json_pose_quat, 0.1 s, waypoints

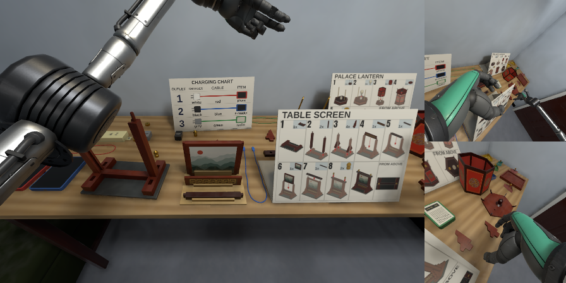R 452 -686 931, 25 8 -97, 15 -99 -5, 46, tips 15 5 124, 15 89 125, 6 43 74, -10 40 66, -21 39 59. L 593 -152 1273, -49 -80 -35, -87 45 19, 42, tips 15 -18 124, 24 -75 126, 6 -75 126, -10 -40 66, -21 -40 59. Base. Head 0 30. Camera 160 0 1275, 78 0 -63, 0 -100 0
{"right": {"position": [0.452, -0.686, 0.931], "rotation": [0.032, -0.989, -0.073, -0.126], "gripper": 0.046, "thumb": [0.015, 0.005, 0.124], "index": [0.015, 0.089, 0.125], "middle": [0.006, 0.043, 0.074], "ring": [-0.010, 0.040, 0.066], "little": [-0.021, 0.039, 0.059]}, "left": {"position": [0.593, -0.152, 1.273], "rotation": [0.523, 0.474, -0.671, 0.226], "gripper": 0.042, "thumb": [0.015, -0.018, 0.124], "index": [0.024, -0.075, 0.126], "middle": [0.006, -0.075, 0.126], "ring": [-0.010, -0.040, 0.066], "little": [-0.021, -0.040, 0.059]}, "base": [0.000, 0.000, 0.000], "head": [-0.001, 0.524]}

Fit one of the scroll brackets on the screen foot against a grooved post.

{"right": {"position": [0.452, -0.726, 0.895], "rotation": [0.005, -0.994, -0.023, -0.109], "index": [0.015, 0.088, 0.126], "middle": [0.006, 0.043, 0.075], "ring": [-0.010, 0.040, 0.067]}, "left": {"rotation": [0.527, 0.470, -0.669, 0.229], "ring": [-0.010, -0.040, 0.065], "little": [-0.022, -0.039, 0.058]}, "base": [0.000, -0.001, 0.000], "head": [-0.006, 0.524]}
